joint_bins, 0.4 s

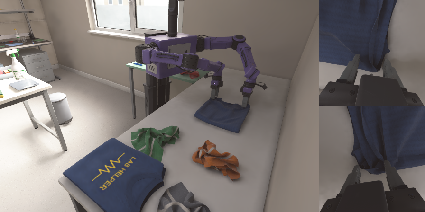R joints 90 -23 71 77 -64 -91 111, 319 201 822, 9 -6 -99, 29 -95 8, 58. L joints 100 55 59 100 -68 -72 -100, 521 268 823, 8 -7 -99, -29 95 -9, 58. Torso joints 727. Base. Camera 999 -832 1416, -69 53 -50, 61 79 0

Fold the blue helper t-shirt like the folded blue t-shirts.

116 129 135 126 120 114 133 158 126 129 129 127 128 129 126 156 130 128 128 128
